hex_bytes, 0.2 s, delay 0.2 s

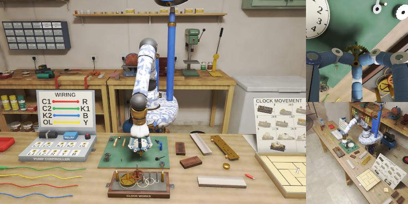R -64 571 787, 0 100 -1, 12 -1 -99, 8, tips 0 -14 132, 10 6 132, -10 6 133. Base. Camera 651, 0 38 93, 100 0 0

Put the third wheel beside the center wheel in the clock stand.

8008017D5800800800FFF800800800800800800800800800800800800
